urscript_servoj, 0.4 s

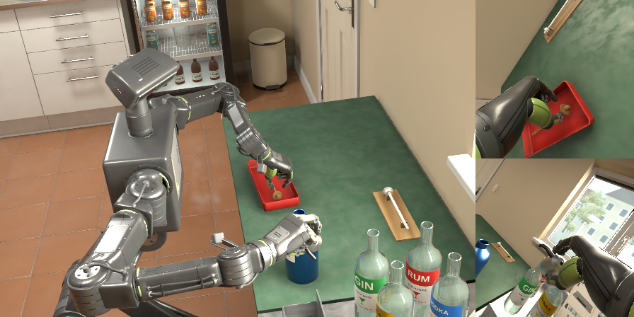R joints 80 108 -74 110 164 -37 -69, 415 -391 335, 55 44 -71, 57 42 70, 37, tips 15 21 124, 24 72 125, 6 73 125, -10 43 56, -22 41 51. L joints 67 53 -84 133 -140 99 -99, 383 216 68, -13 20 -97, -98 -16 10, 14, tips 15 -26 125, 15 -67 126, 6 -44 74, -10 -40 66, -21 -39 60. Torso joints 377. Base. Camera 317 -1529 1277, -3 85 -53, 100 -3 -9
servoj([1.4037, 1.8789, -1.2975, 1.9230, 2.8592, -0.6442, -1.2022]) # right
rq_move(157) # right
set_thumb([0.015, 0.021, 0.124]) # right
set_index([0.024, 0.072, 0.125]) # right
set_middle([0.006, 0.073, 0.125]) # right
set_ring([-0.010, 0.043, 0.056]) # right
set_little([-0.022, 0.041, 0.051]) # right
servoj([1.1736, 0.9266, -1.4682, 2.3248, -2.4491, 1.7329, -1.7258]) # left
rq_move(217) # left
set_thumb([0.015, -0.026, 0.125]) # left
set_index([0.015, -0.067, 0.126]) # left
set_middle([0.006, -0.044, 0.074]) # left
set_ring([-0.010, -0.040, 0.066]) # left
set_little([-0.021, -0.039, 0.060]) # left
set_torso([0.377])
set_base([0.000, 0.000, 0.0000])

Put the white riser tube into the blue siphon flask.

servoj([1.4030, 1.8789, -1.2958, 1.9228, 2.8581, -0.6446, -1.2004]) # right
rq_move(197) # right
set_thumb([0.017, 0.046, 0.118]) # right
set_index([0.023, 0.059, 0.122]) # right
set_middle([0.005, 0.060, 0.121]) # right
set_ring([-0.010, 0.044, 0.055]) # right
set_little([-0.021, 0.041, 0.052]) # right
servoj([1.2556, 0.9383, -1.3714, 2.2158, -2.3446, 1.6378, -1.8377]) # left
rq_move(183) # left
set_thumb([0.015, -0.017, 0.125]) # left
set_index([0.015, -0.076, 0.126]) # left
set_ring([-0.010, -0.040, 0.065]) # left
set_base([0.000, 0.000, -0.0001])
